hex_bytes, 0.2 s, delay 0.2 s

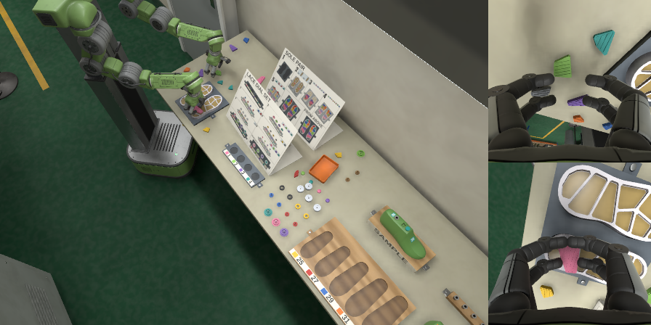R -382 1553 1177, -17 98 12, 59 0 81, 0, tips 18 -9 130, 18 4 130, -18 19 131, -18 -19 131. L -293 1560 1436, -18 98 8, -42 -1 -91, 41, tips 18 28 130, 18 -28 130, -18 -28 130, -18 28 131. Base. Camera 1593, -7 88 48, 100 8 0

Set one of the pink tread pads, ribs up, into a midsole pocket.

7FE80580E7E0804899FFF8008008008008008008008008008008008008157BE85F8158057DFB4B8007F380B8008178008008208018007E0802800800800
